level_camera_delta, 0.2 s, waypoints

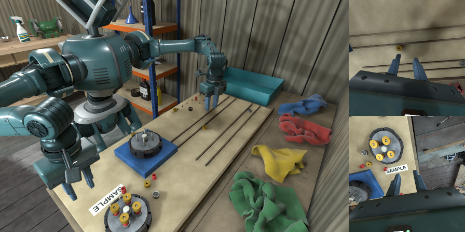R -230 402 284, -1 100 0, -65 -1 -76, 34. L 160 443 731, 0 100 1, 85 0 52, 33. Base. Camera 567, -1 56 83, 100 1 0

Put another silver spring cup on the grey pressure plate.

R500500500 L557513530500487499500
